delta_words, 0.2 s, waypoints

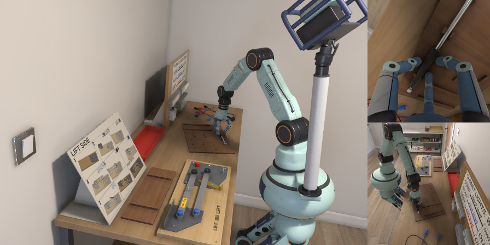R 287 754 1755, 1 100 0, -99 1 -10, 36, tips 0 -26 146, 22 13 146, -23 13 147. Base. Camera 784, 3 38 93, 100 -9 0

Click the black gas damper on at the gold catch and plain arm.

R down 5 tipaway 0 open 1t500500500i501500500m500500500 B500500500
